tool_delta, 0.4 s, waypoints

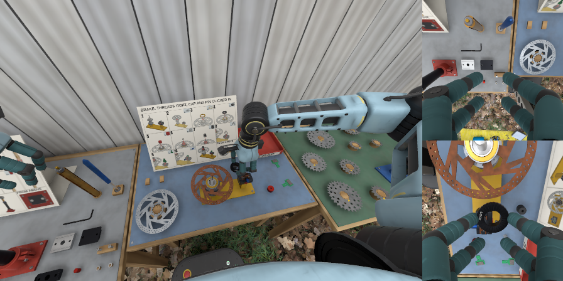R 109 469 287, -1 100 0, -24 0 97, 34, tips 19 -24 131, 19 26 131, -19 18 130, -19 -18 130. L -409 296 158, 0 100 0, 98 0 21, 24, tips 19 20 131, 19 -20 131, -19 -20 131, -19 20 131. Base. Camera 1394, 0 76 66, 100 0 0

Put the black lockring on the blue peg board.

R410496526500499610484t500507498i499488497m500497499r500504499 L500500500500500500501t500500500i500500500m500500500r500500500 B500500500
